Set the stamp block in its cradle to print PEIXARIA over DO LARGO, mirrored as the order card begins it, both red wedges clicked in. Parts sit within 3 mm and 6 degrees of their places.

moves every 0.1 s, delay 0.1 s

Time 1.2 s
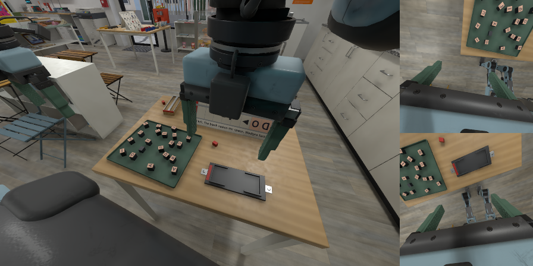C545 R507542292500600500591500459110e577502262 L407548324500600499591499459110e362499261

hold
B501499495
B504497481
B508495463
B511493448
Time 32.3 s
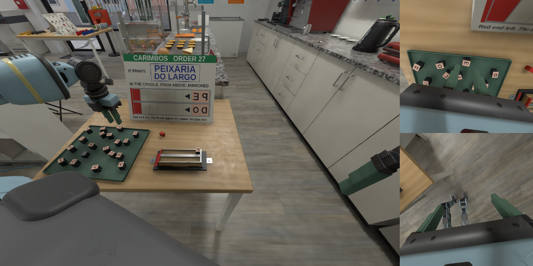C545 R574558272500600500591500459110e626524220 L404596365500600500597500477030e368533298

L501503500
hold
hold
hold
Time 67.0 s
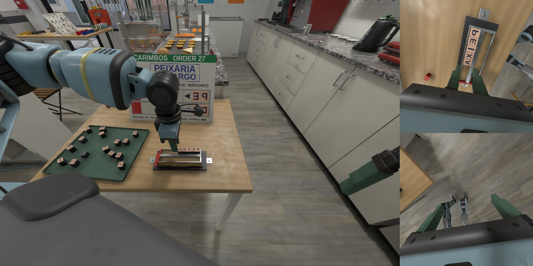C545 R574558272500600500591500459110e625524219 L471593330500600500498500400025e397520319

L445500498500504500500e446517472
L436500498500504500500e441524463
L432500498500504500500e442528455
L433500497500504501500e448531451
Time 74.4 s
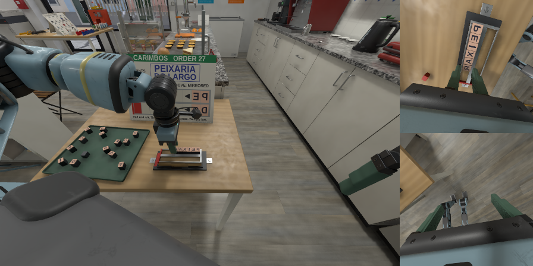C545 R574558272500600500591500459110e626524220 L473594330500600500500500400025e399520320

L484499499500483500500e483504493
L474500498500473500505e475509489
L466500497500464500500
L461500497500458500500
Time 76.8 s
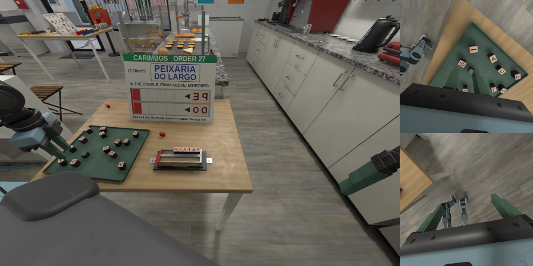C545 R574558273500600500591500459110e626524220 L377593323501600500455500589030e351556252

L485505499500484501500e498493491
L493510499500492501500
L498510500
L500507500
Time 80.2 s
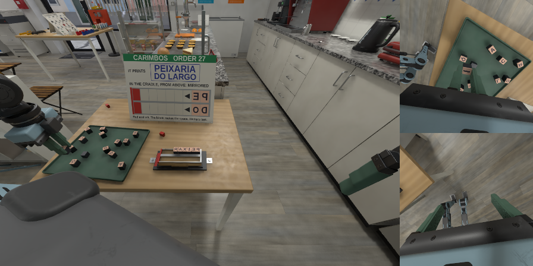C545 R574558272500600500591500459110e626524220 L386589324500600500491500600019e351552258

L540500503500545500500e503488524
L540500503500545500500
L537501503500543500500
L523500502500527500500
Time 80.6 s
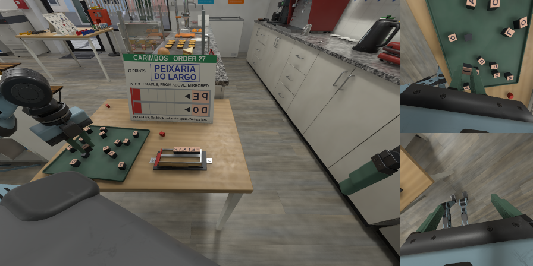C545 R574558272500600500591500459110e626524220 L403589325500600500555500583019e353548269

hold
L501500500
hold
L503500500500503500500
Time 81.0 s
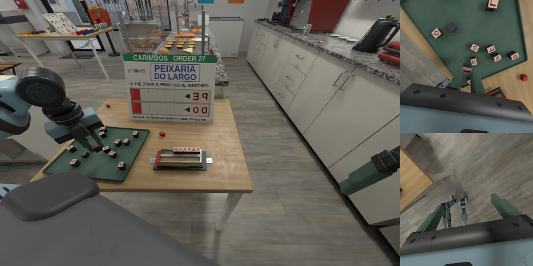C545 R574558272500600500591500459110e626524220 L409589326500600500573500568019e354546274

L516500501500519500500
L531500503500536500500
L539500504500544500500
L541500503500545500500
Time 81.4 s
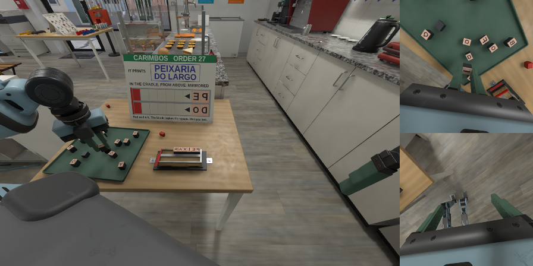C545 R574558272500600500591500459110e626524220 L418589326500600500592500538019e358543283

L540500503500545500500
L540500503500546500500
L540499503500546500500e525487535
L540500503500546500500e527490533
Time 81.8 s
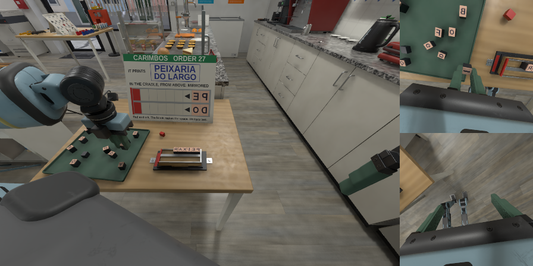C545 R574558272500600500591500459110e626524220 L433589328500600500598500480019e364537294

L540501503500545500500
L540500503500545500500
L540499503500545500500
L539500503500544500500e534493526
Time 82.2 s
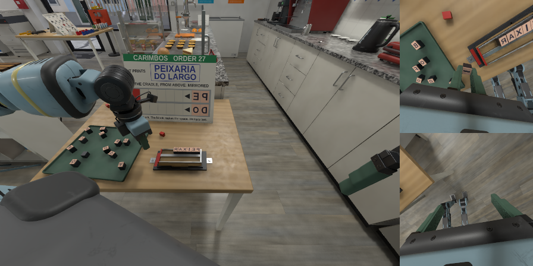C545 R574558272500600500591500459110e626524220 L450589329500600500564500423019e377532308

L535500503500540500500e529495521
L529500502500534500500e524496516
L519501502500522499500e516500510
L510505501500512499500
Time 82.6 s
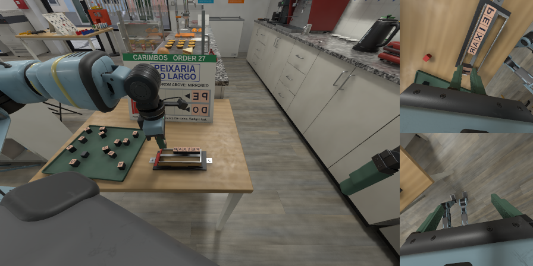C545 R574557272500600500591500459110e625524219 L465589330499600500510500401019e390529317

L504511501
L501515500
L500513500500500500500
L499508500
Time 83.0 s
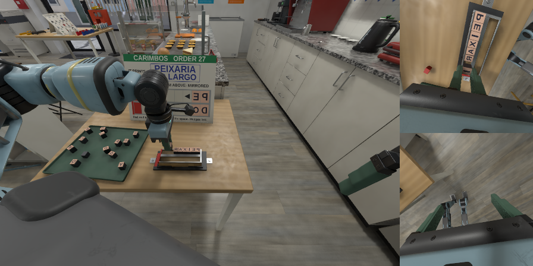C545 R574558273500600500591500459110e626524220 L468594330500600500500500400019e393532319

L499503500
hold
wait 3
L501501500
L502503500
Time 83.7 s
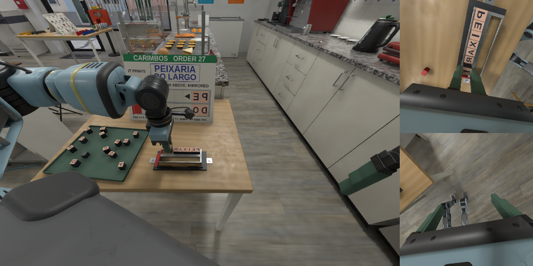C545 R574558273500600500591500459110e626524220 L468595331500600500499500400019e392532319

L502505500
L502506500
L502506500
L501505500
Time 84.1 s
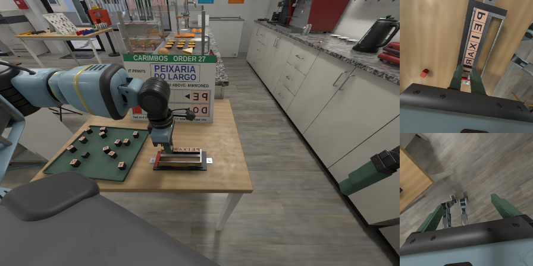C545 R574558273500600500591500459110e626524220 L469597330500600500499500400019e393532320

L501504500
hold
L500501500
hold
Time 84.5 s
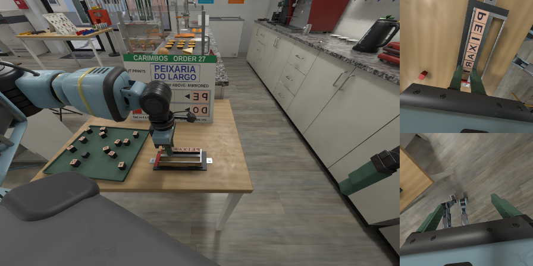C545 R574558273500600500591500459110e626524220 L469599331500600500499500400019e394533320

hold
L500500500500500500510
L500500500500500500506
hold
hold
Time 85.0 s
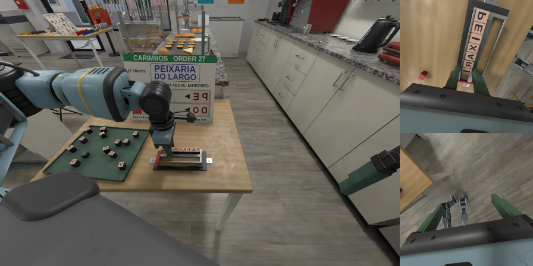C545 R574558273500600500591500459110e626524220 L469599331500600500499500400027e394533320

L500499500
L500496500
L500491500
L500486500
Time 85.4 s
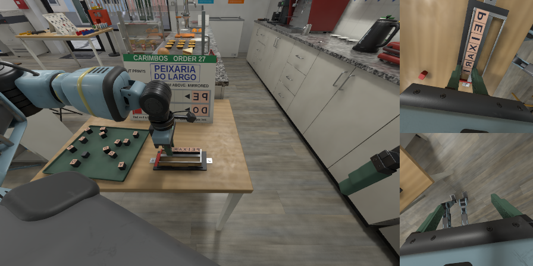C545 R574558273500600500591500459110e626524220 L469598330500600500499500400025e394533320

L499486500500499500500
L496491500500497500500
L487496501500490500500
L475498502500481500500e477506487
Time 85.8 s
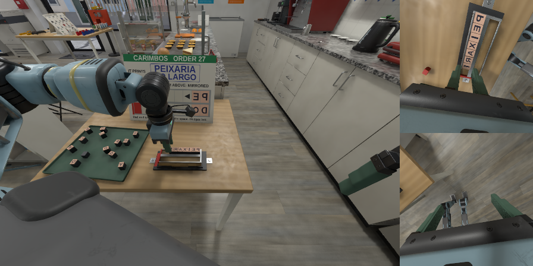C545 R574558273500600500591500459110e626524220 L468593330500600500501500400025e393530319

L463500502500471500505e469509480
L452501503500463500500e460509471
L446500504500458500500e458509465
L444500503500457500500e459512461
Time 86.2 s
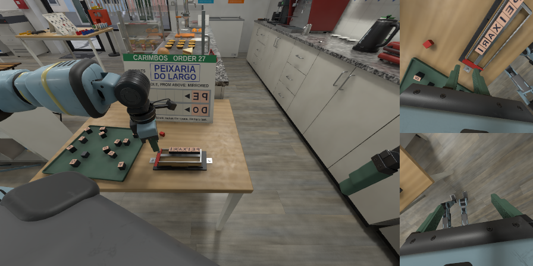C545 R574558272500600500591500459110e626524219 L451593332500600500547500412030e375534307

L444500503500457500500e463514460
L444500504500456500500e468515459
L443500504500456500500
L444500504500456500500
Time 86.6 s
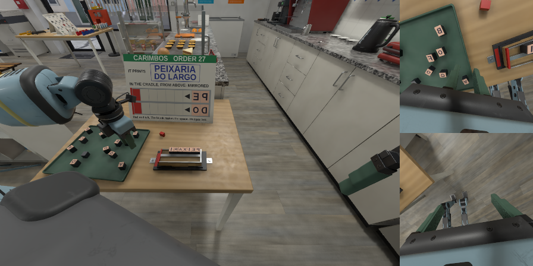C545 R574558273500600500591500459110e626524220 L430593333500600500587500451030e363539293

L444500504499456500500
L444500504499457500500
L444500504500457500500
L444500503500456501500e491508472
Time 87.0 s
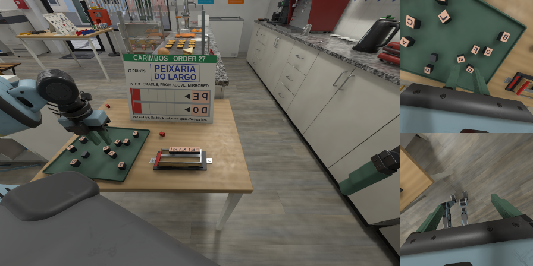C545 R574558272500600500591500459110e626524220 L402593334501600500597499522030e354547273

L444500503500457501500e493506475
L446500504500458500500e495506479
L452500504500462500500e497506485
L462500503500471501500e498502490
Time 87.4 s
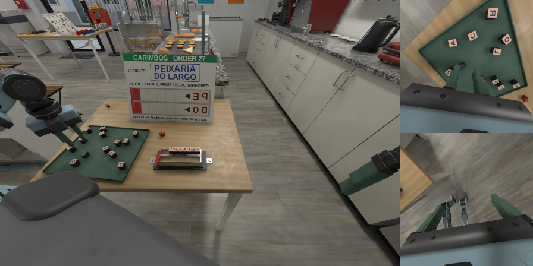C545 R574558272500600500591500459110e626524220 L382593336501600500570500571030e352548266

L475504502500481501500
L488508501500490500500
L495510500500496500500
L499508500
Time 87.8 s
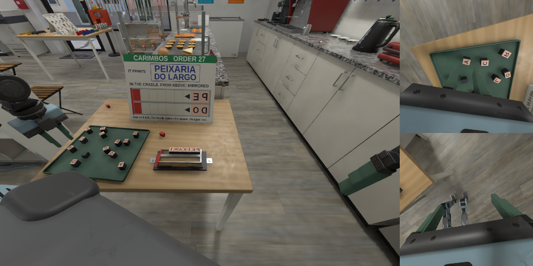C545 R574558273500600500591500459110e626524220 L370595336500600500545500590030e351550263

L500506500
hold
hold
hold
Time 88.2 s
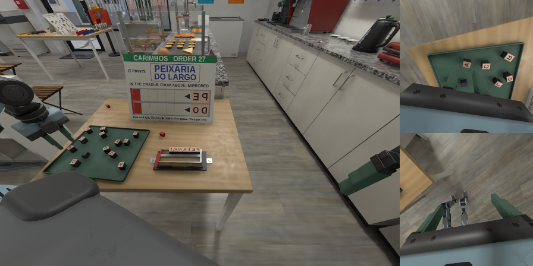C545 R574558273500600500591500459110e626524220 L369597336500600500544500590030e351550262

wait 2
L500505500
L500511500
L499515500
L500515500
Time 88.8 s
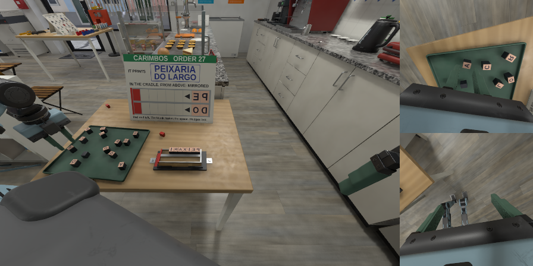C545 R574558273500600500591500459110e626524220 L369600336500600500544500590030e351550262

L500512500
L500508500
L500504500
L500501500500500500483
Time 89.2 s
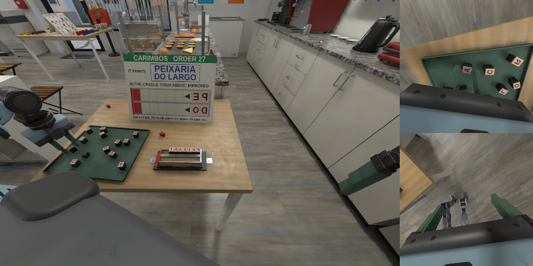C545 R574558273500600500591500459110e626524220 L369605336500600500544500590030e351551262

hold
hold
hold
hold
L500498500500500500493
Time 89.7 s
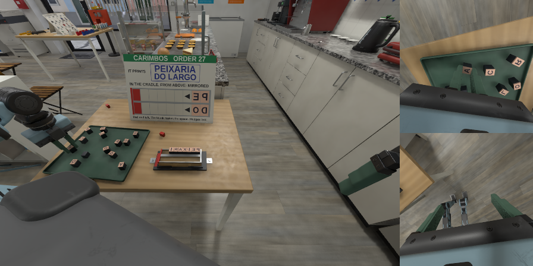C545 R574558273500600500591500459110e626524220 L369605336500600500544500590019e351551262

L500494500500500500504
L500486500
L500478500
L501473500500501500500
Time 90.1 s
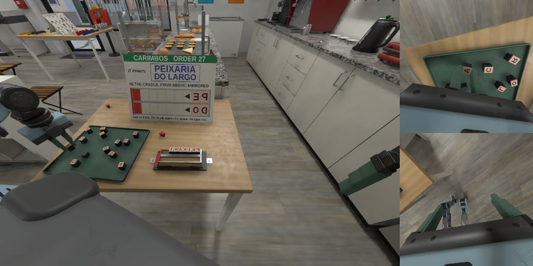C545 R574558273500600500591500459110e626524220 L369599336500600500544500590019e351551262

L503471500500503500500
L510478499500508500500
L520486498500516500500
L533493498500527501500e501493509
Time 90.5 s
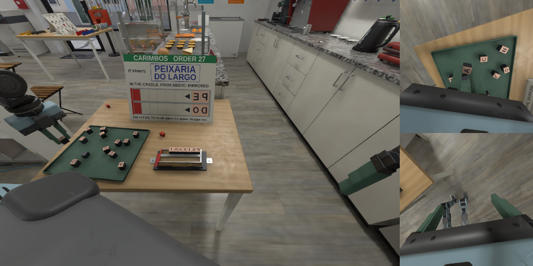C545 R574558273500600500591500459110e626524220 L372591336500600500552500586019e351550264

L544497498500536501500
L551500497500541500500
L554500497500544499500
L555500496499544500500
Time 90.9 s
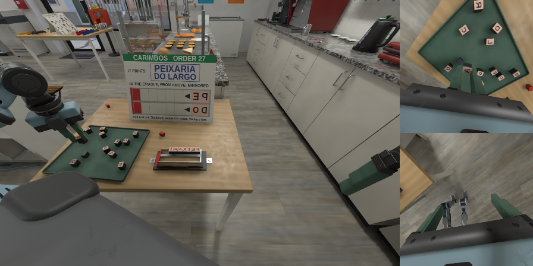C545 R574558272500600500591500459110e626524220 L391589335500600500588500547019e352547269

L554501496499544500500
L554500496500544500500
L554500496500544500500
L554500496500545500500
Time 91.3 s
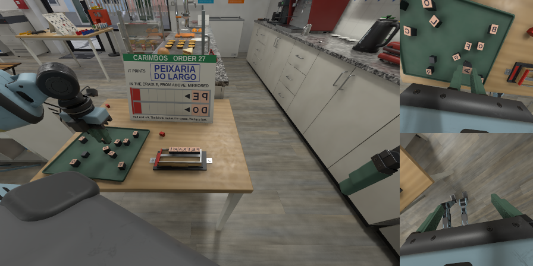C545 R574558272500600500591500459110e626524220 L418589333499600500597501474019e359542285

L554500497500545500500
L554500497500544500500e527485539
L554500496499544499500e532487539
L554500496499544499500e536489538
